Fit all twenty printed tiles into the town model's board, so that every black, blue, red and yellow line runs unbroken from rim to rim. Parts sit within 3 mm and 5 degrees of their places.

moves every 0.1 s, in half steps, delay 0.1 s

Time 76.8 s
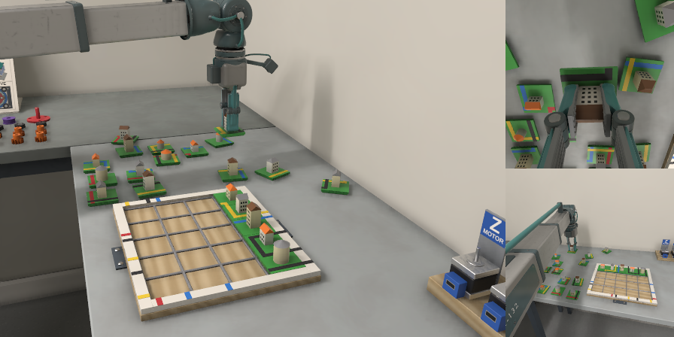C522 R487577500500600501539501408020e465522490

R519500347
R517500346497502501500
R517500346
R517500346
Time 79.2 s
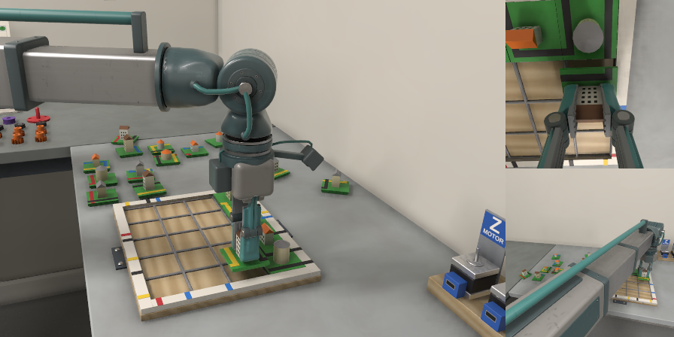C522 R498589393500600500537500407020e473531395

hold
hold
R500506500
R500512500
R500518500
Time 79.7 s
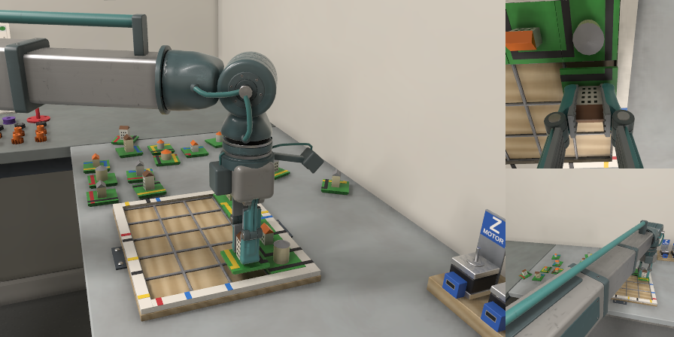C522 R498589394500600500537500407020e473532395

R500518500
R501518498
R504514497
R504510497
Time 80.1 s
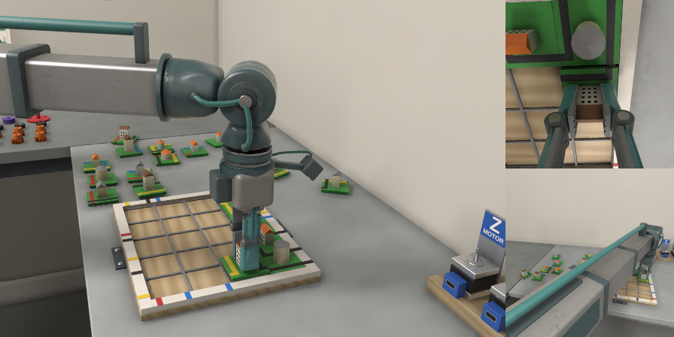C522 R498592393500600500537500407020e473535395

hold
hold
hold
R500502500500500500516
hold
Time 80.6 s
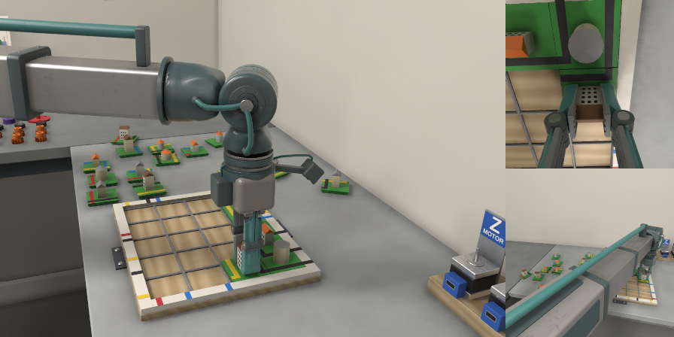C522 R499593393500600500537500407020e474535395

hold
hold
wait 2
R500494500
R500482500
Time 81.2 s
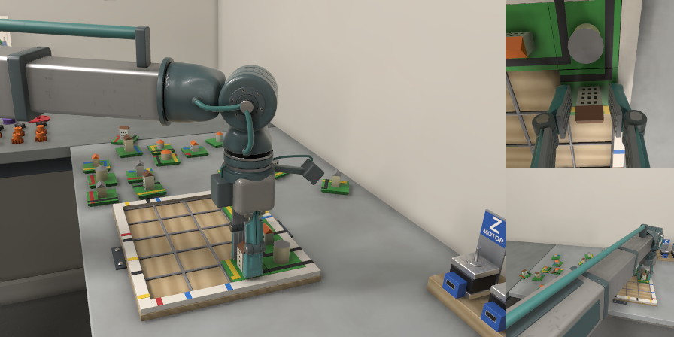C522 R499593393500600500537500407036e474536395

R500460500
R502438501
R504430509500502500500
R512440524501504498500
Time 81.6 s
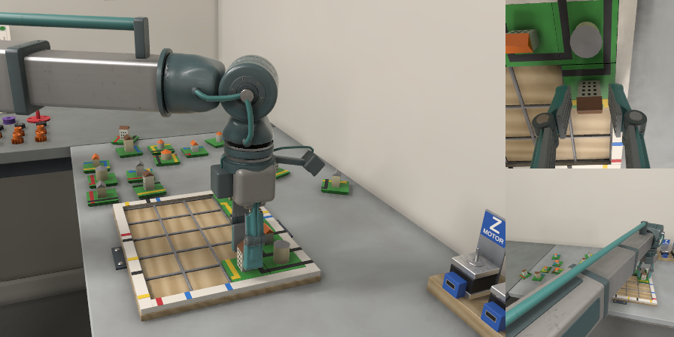C522 R499589393500600500537500407036e474532395

R522458548501510498500
R534478574502516496500
R546490598502522496500
R554498616503524495500
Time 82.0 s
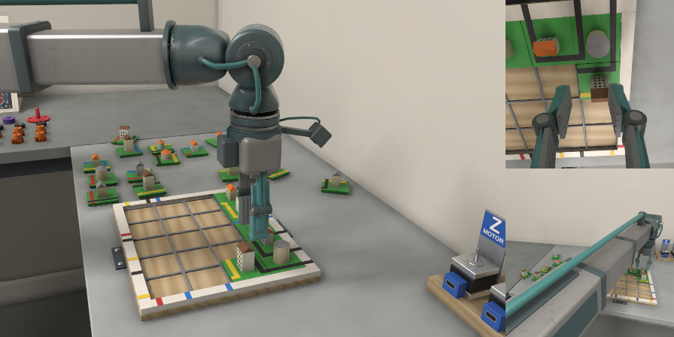C522 R501581399501600500533500406036e476525399

R560500626503526495500
R562500632501526494500
R563500634501526494500
R563500634501526494500
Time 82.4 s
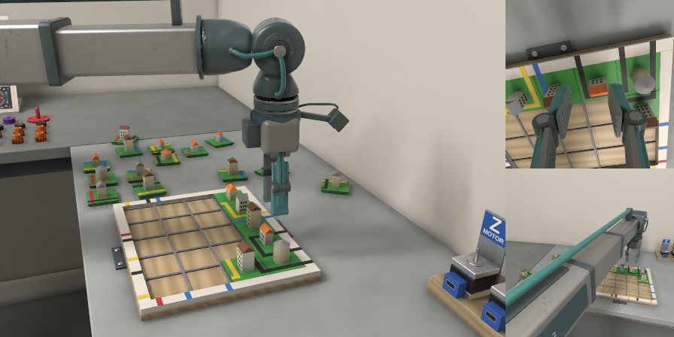C522 R510581417504600501520500402036e483525415

R563500634501526494500
R563500634501528494500
R565500635501528494500
R565500635501528494500
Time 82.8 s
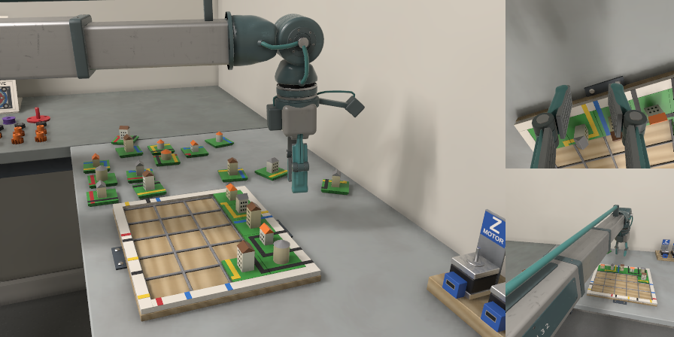C522 R520581437507600500507500400036e492525433

R563500634501526494500
R560500631501526494500
R556502622500524496500
R547504604500522496500
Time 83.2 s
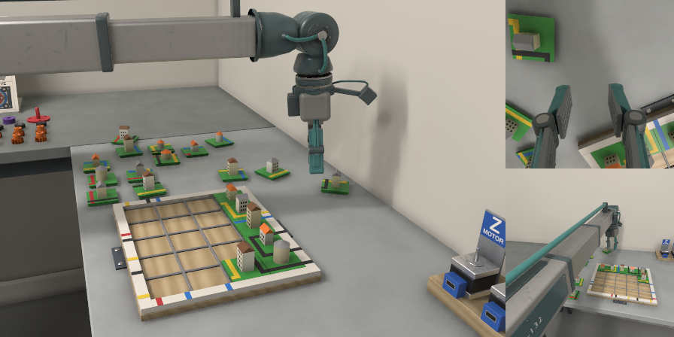C522 R530581457510600499492500400036e500525452

R538510579500518496500
R525518551
R513520527501506498500
R506514514
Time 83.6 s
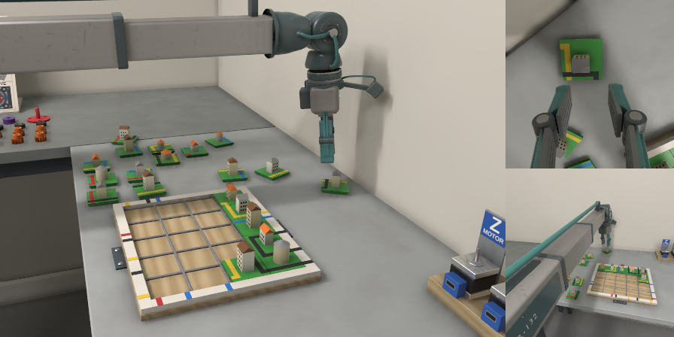C522 R537582471512599497482500402036e507526465

hold
R501502503
hold
hold
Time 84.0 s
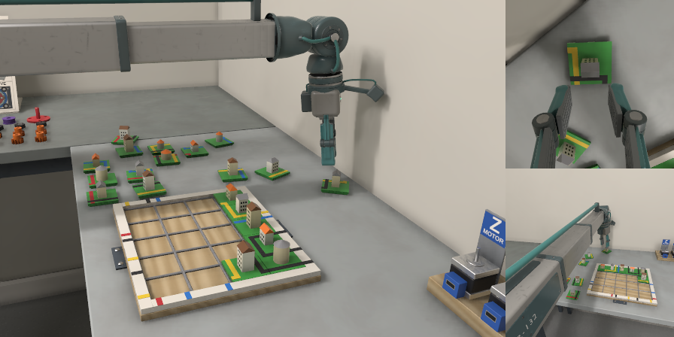C522 R538584473512599498481500402036e507527467

R511514497
R521530495
R526550493
R525560495
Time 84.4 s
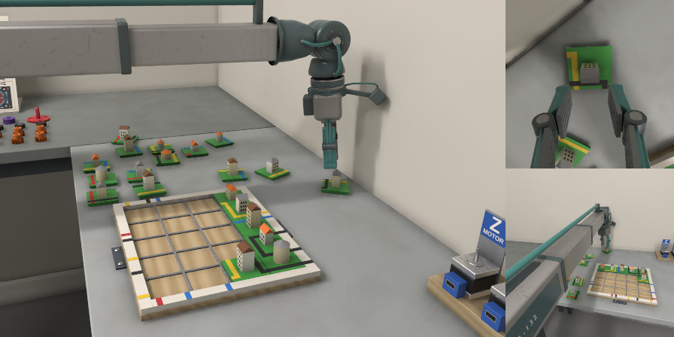C522 R540586472512599498481500402036e508529466

R518554496
R510542498
R505526498
R500516500
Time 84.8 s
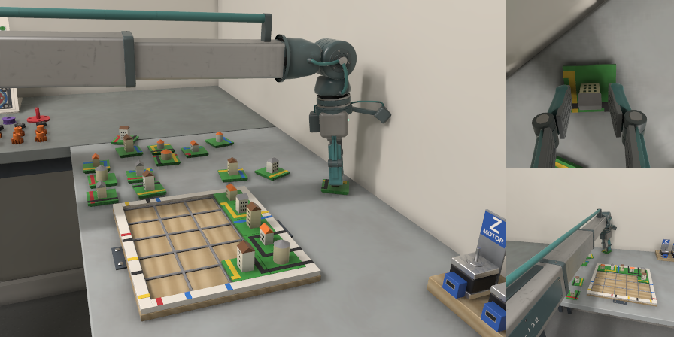C522 R542594472512599498481500402036e512536466

hold
hold
R500500500500500500464
hold
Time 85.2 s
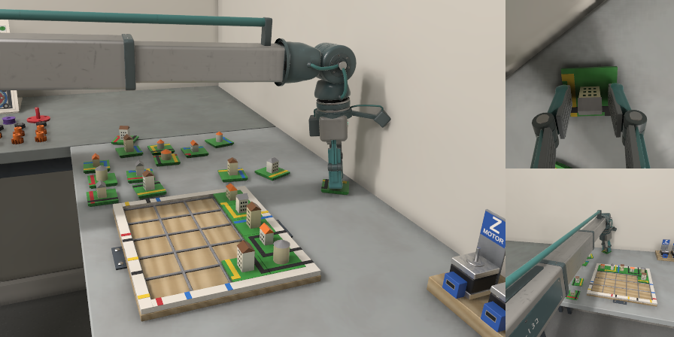C522 R542595472512599498481500402036e512538466

hold
hold
hold
hold
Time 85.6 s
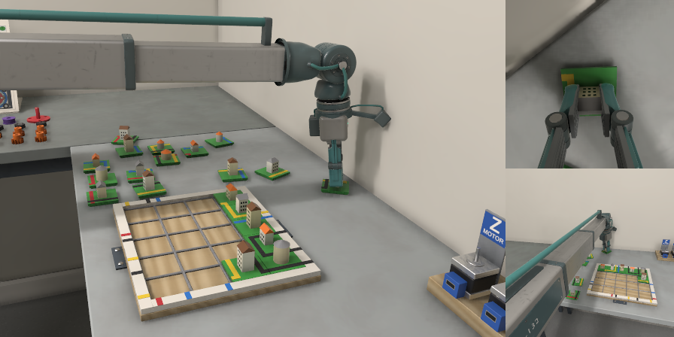C522 R542595472512599498481500402018e512538466

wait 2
R500488500
R500472500
R498440499
R496416495500496500500
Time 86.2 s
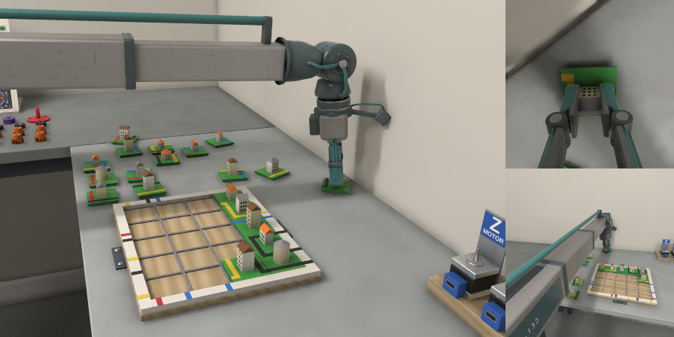C522 R542594472512599498481500402018e512537466

R490406485500486500500
R477414470500470500500
R461440446500446500500
R445464424500426500500
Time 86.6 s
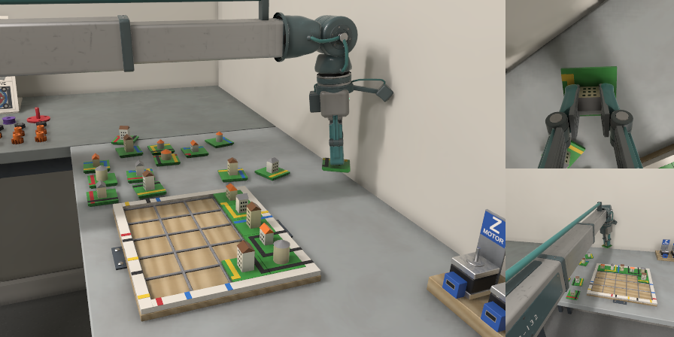C522 R541581470512599498486500401018e510525464

R433484404500410500500
R422494394500402500500
R418498385500396500500
R414500383500394500500
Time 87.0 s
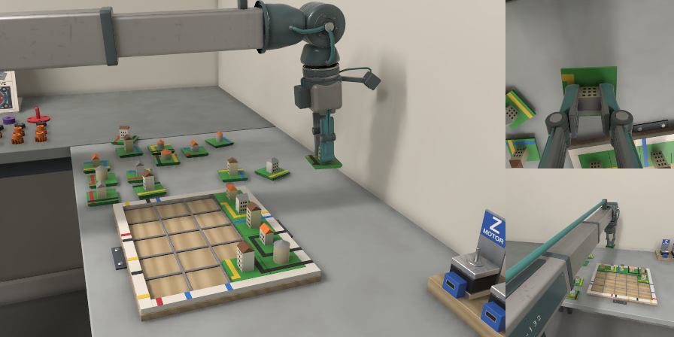C522 R532577457512599504528500404018e501522450

R414500383500394500500
R414500383500394500500
R414500383500394500500
R414500383497394501500
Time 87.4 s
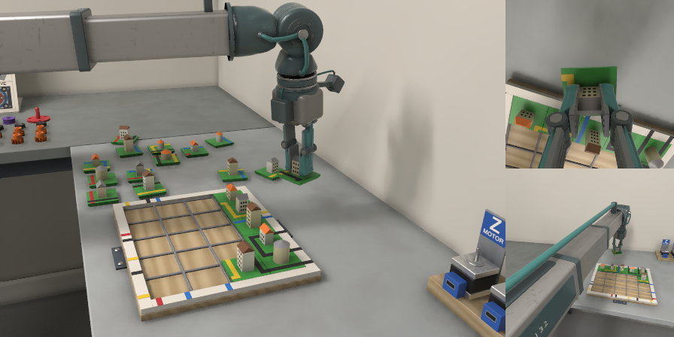C522 R518577440508599510574500433018e489522431

R414500383498394499500
R414500383498394499500
R419500388500396500500
R425502398499402502500
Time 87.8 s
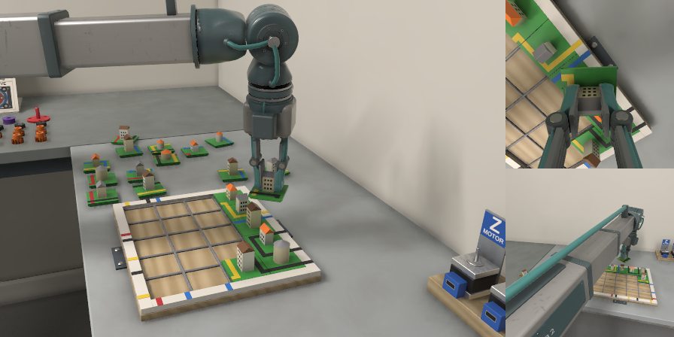C522 R505577422502599512598500482018e479522414

R441510419499418502500
R456522441499438502500
R472544463500460500500
R486560479
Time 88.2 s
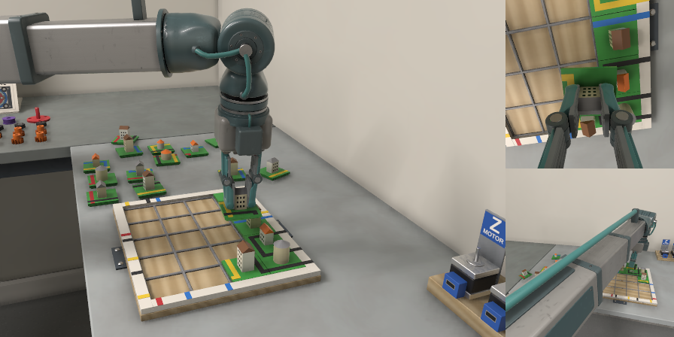C522 R495578408496599512596500528018e472523402

R496562491
R499552497
R500532500
R500516500
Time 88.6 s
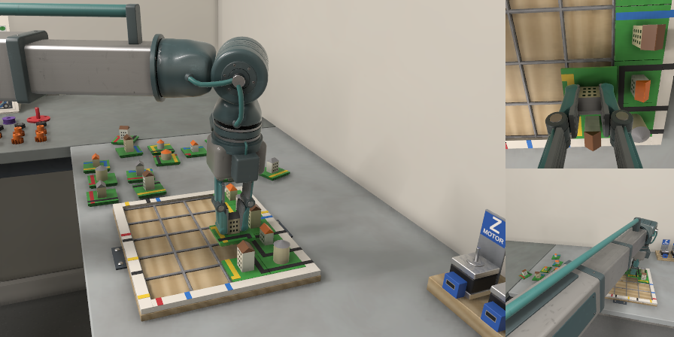C522 R493587406495599511593500537018e471530400

hold
hold
hold
R500508500
R500514500
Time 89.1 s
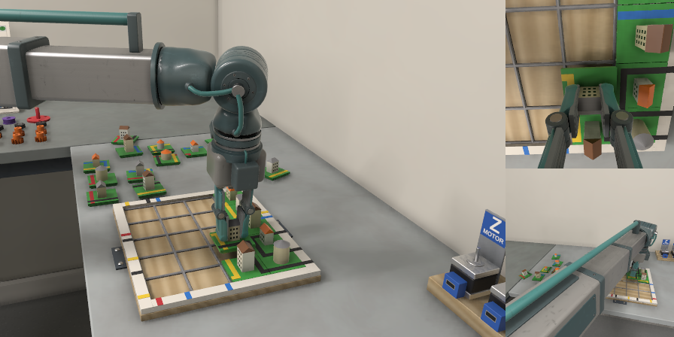C522 R493589406495599511593500537018e471532400

R500518500
R500518500
R501516498
R504514497
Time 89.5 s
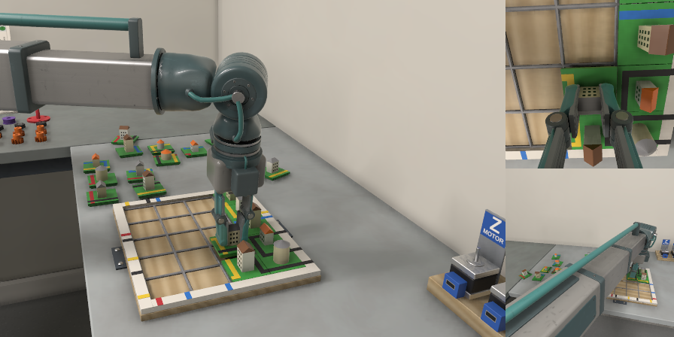C522 R493591406495599511593500537018e471534400

R504510497
hold
hold
R500504500500500500518
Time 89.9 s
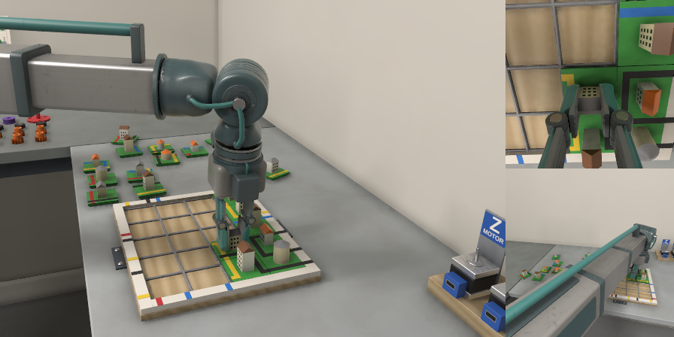C522 R493593406495599511593500537018e471535400

hold
hold
hold
hold
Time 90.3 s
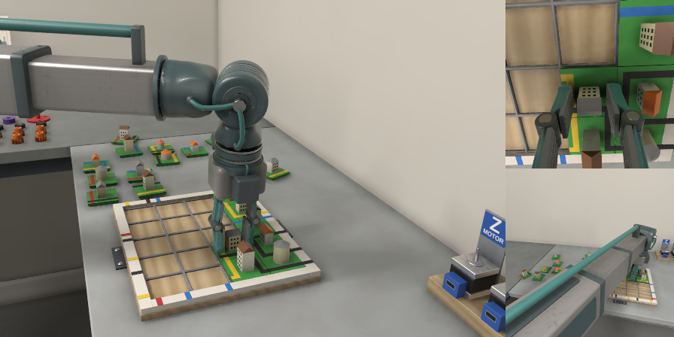C522 R493593406495599511593500537036e471536400

hold
R500498500
R500486500
R500470500
R499446502
R499430506500502500500
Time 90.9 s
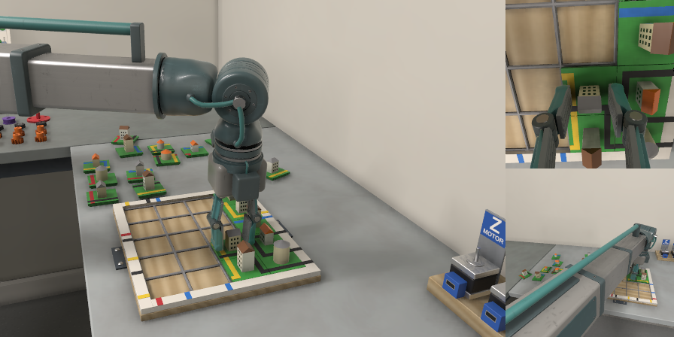C522 R493592406495599511593500537036e471535400

R497434523498508499500
R494452546498516499500
R491474579498526499500
R485488607498534499500
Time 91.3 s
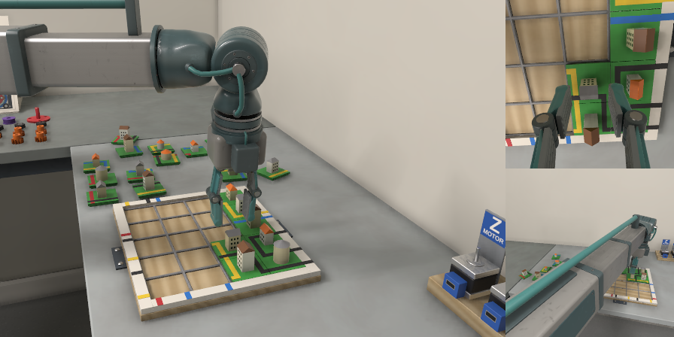C522 R493582408496599511594500534036e470526403

R482496630497540501500
R479498645496542500500
R478500651496544500500
R477500653496544500500
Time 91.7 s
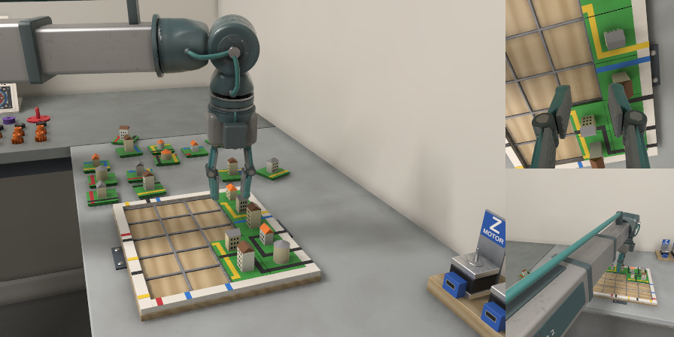C522 R491581426498599510599500516036e467525418

R477500653498546499500
R477500653498546499500
R477500653497546501500
R476500654497546501500
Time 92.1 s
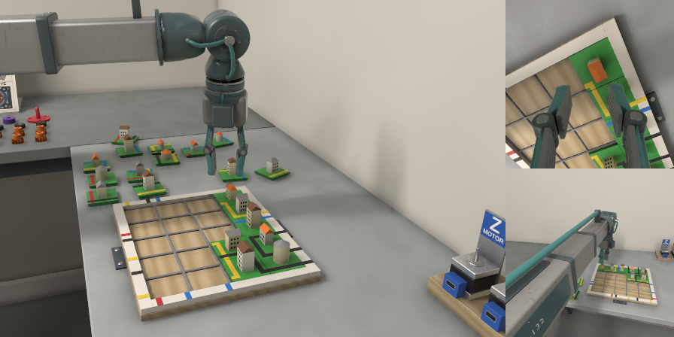C522 R488581449501600508600500492036e463525439

R477500655497546501500
R477500655497546501500
R477500653497544501500
R477500653497544501500
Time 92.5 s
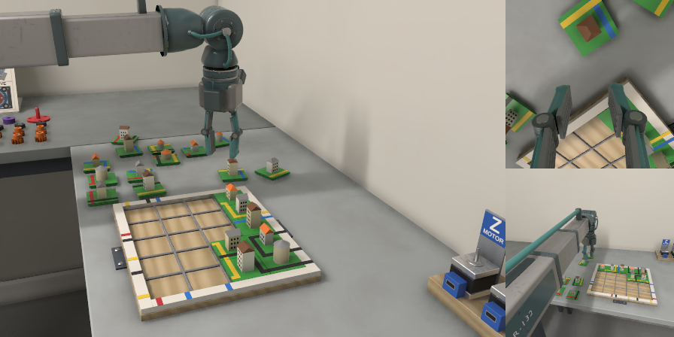C522 R485581473502600505595500468036e460525461

R477500653496544503500
R476500654496546503500
R476500654496546503500
R476500654498546504500
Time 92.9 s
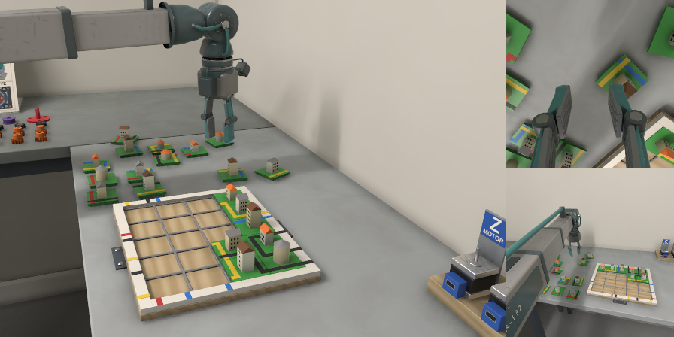C522 R482581496502600503585500447036e459525483

R477500653498546504500
R478500646498544504500
R480504629499540502500
R483508606499534502500
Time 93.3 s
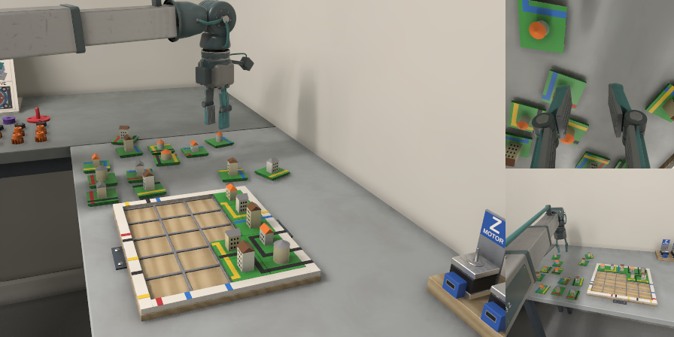C522 R479581520501600501569500428036e458525505

R489516573499524502500
R493522544499516502500
R497520523
hold
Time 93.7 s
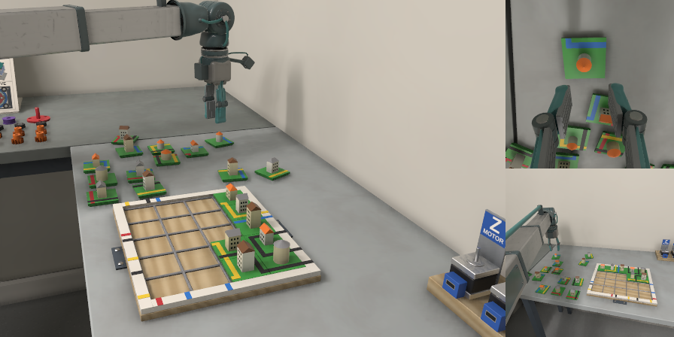C522 R477582534500600500558500418036e457526518

hold
hold
hold
R505514503
R511530506
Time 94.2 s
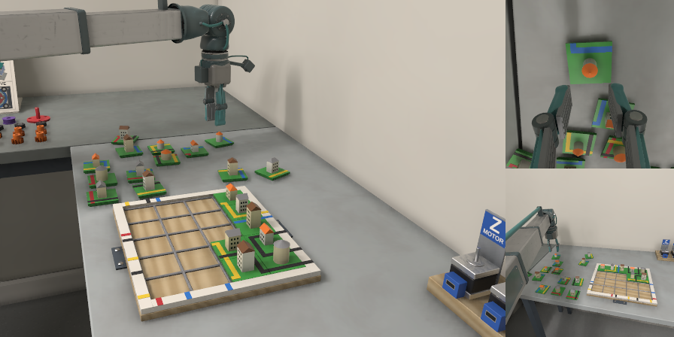C522 R476584535500600500556500417036e457528520

R515550510
R515560510
R511554508
R505542503
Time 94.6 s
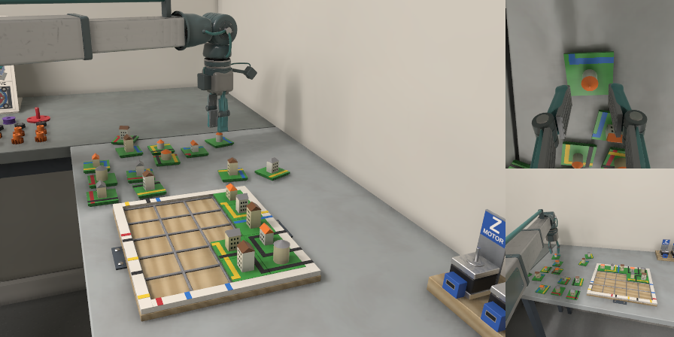C522 R478590536500600500556500417036e459533521

R502526501
hold
R500508500
hold
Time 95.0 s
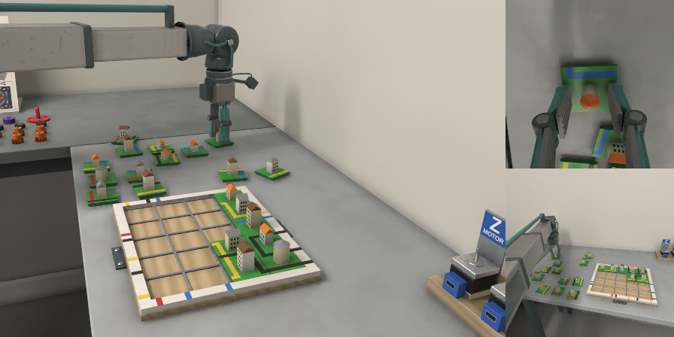C522 R479595536500600500556500417036e460537521

R500502500501500498464
hold
hold
hold
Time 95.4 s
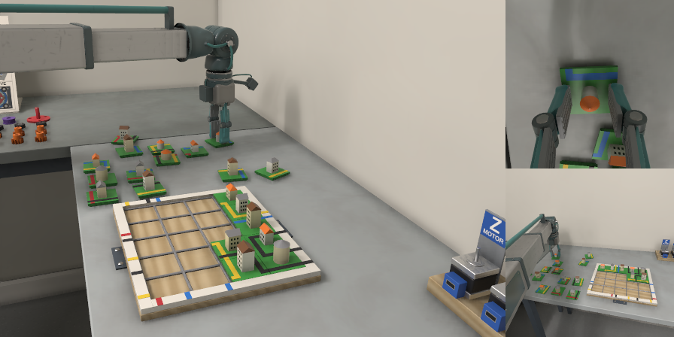C522 R479596536500600500556500417036e459538521

hold
hold
hold
hold
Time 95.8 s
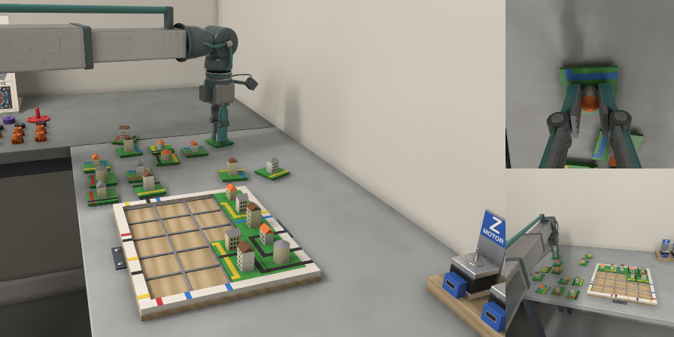C522 R479596536500600500556500417016e459538521

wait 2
R500486500
R500468500
R501434498
R501410494500496500500
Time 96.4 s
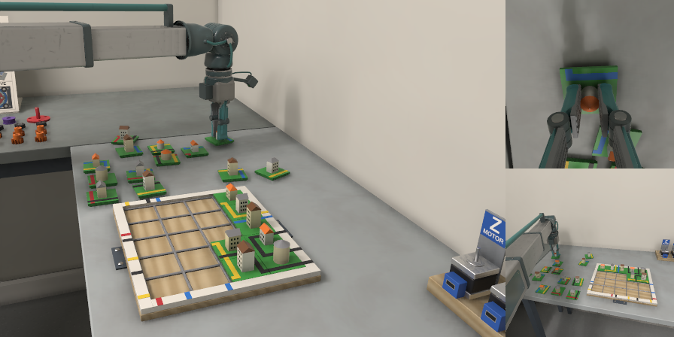C522 R479593536500600500556500417016e459536521

R504404475500490500500
R504416453499482502500
R507444418499472502500
R509470387499462502500
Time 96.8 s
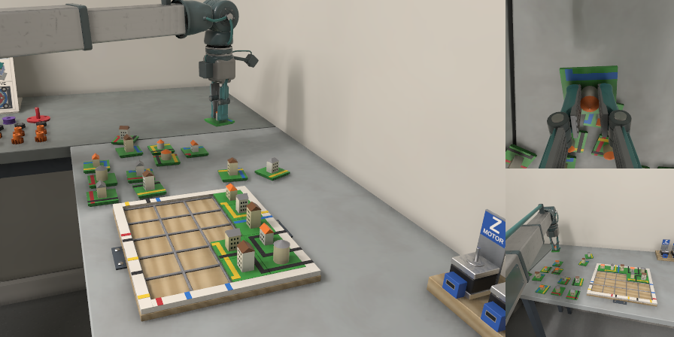C522 R479580532500600500561500421016e459525518

R512488364500454500500
R514496349500450500500
R514500345500450500500
R515500343500450500500
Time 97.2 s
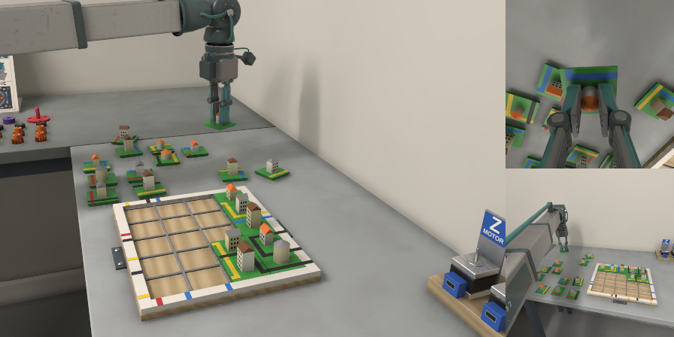C522 R481577512500600500578500437016e460522501

R515500343500450500500
R515500343500448500500
R514500340498448499500
R514500340498448499500
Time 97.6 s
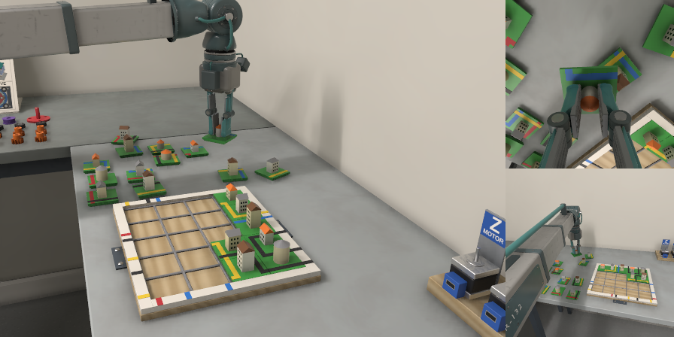C522 R483577488500600501592501460016e460522480

R514500340498450499500
R513500342500450500500
R515500343500448500500
R515500343498448499500
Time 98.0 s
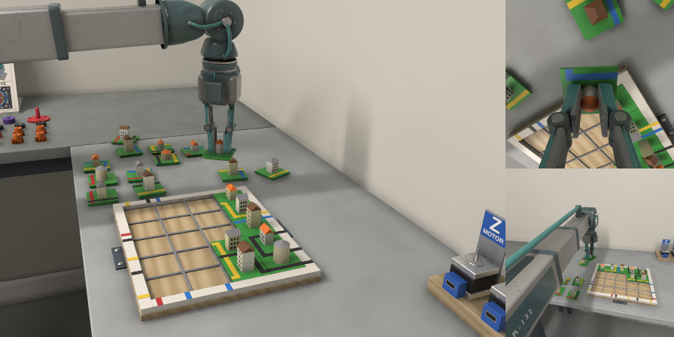C522 R484577464500600501599500485016e461522458

R515500341498448499500
R515500343498450499500
R513500346500450500500
R512502355500452500500
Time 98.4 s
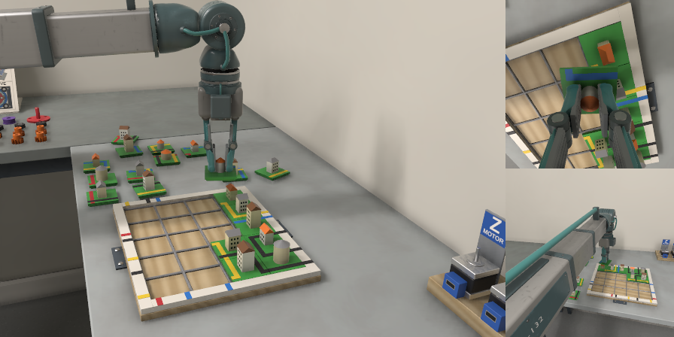C522 R486577440500600500599500513016e462522437

R511508379498458499500
R508518407498466499500
R506540442
R502560470
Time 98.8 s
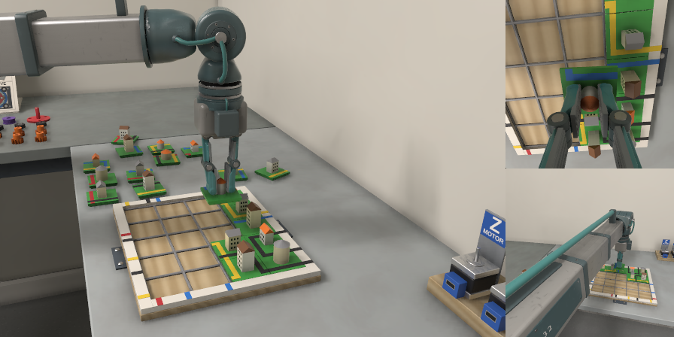C522 R488579422500600500594500534016e463523420

R500564487
R500556496500498500500
hold
R500518500
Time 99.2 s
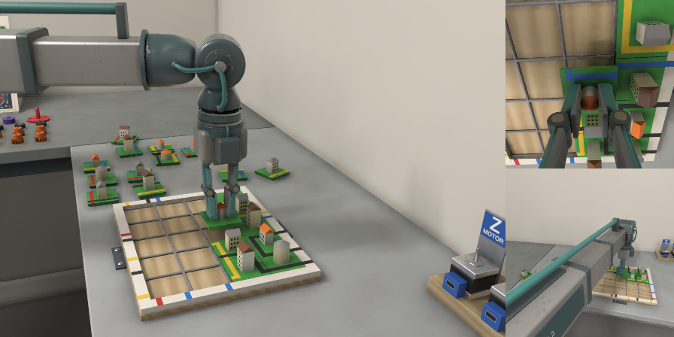C522 R488588419500600500593500537016e463530417

hold
hold
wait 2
R500506500
R500512500
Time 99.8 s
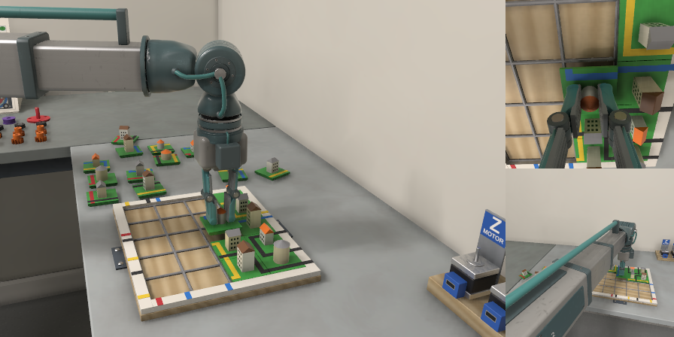C522 R488589419500600500593500537016e463532417

R500518500
R500518500
R503518499
R504516500
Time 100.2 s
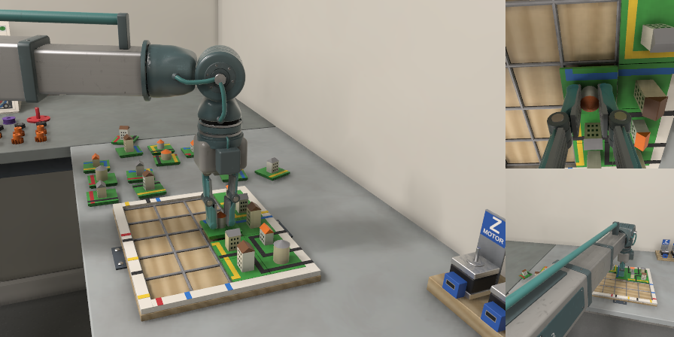C522 R488591419500600500593500537016e463534417

hold
R503506499
hold
hold
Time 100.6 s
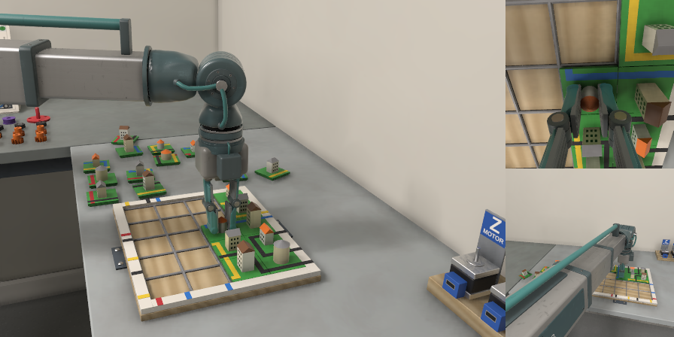C522 R488593419500600500593500537016e463535417

R501502498500500500520
hold
hold
hold
hold
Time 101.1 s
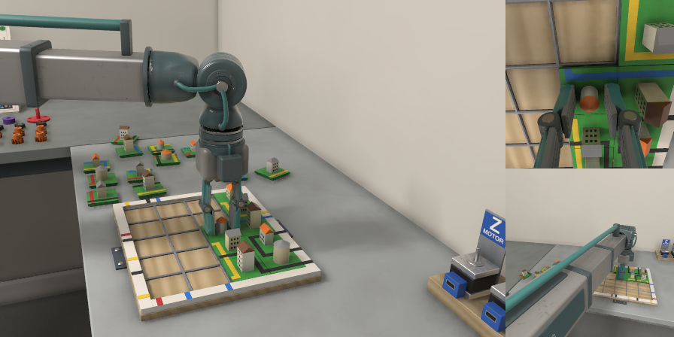C522 R488593419500600500593500537035e463536417

hold
R500492500
R499478502
R499458502
R498434504
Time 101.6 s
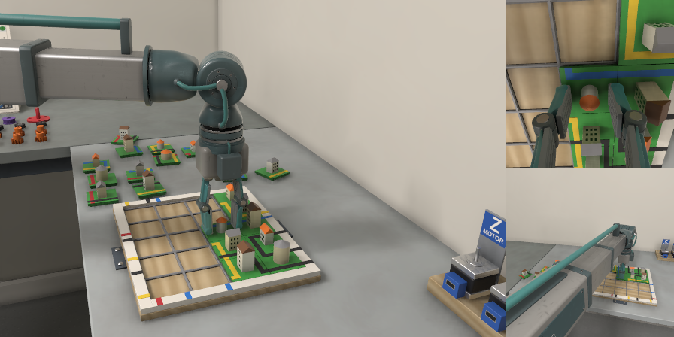C522 R488592419500600500593500537036e463535417

R491430513
R480444530
R463466557500498500500
R444484586
